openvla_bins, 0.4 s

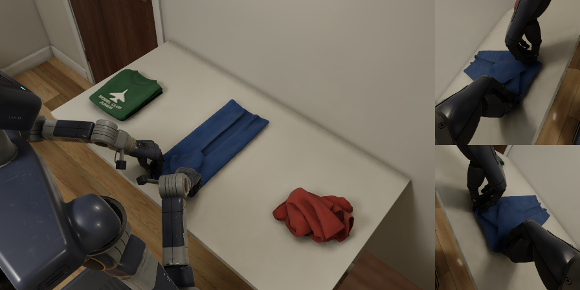R -111 152 1280, 0 63 78, 19 -76 62, 0, tips 16 43 124, 21 58 125, 4 56 125, -12 51 122, -28 54 109. L -220 83 1337, 1 64 77, -96 23 -18, 0, tips 17 -44 124, 21 -58 125, 4 -55 125, -13 -51 122, -27 -52 109. Base. Camera 1897, 0 -64 -77

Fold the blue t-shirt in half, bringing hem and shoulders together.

129 127 127 128 128 128 0 128 131 126 128 126 127 128 128 128 128 128 128 128 128 128 128 127 127 128 128 128 0 129 121 123 127 132 126 129 131 127 128 128 128 128 128 128 128 128 128
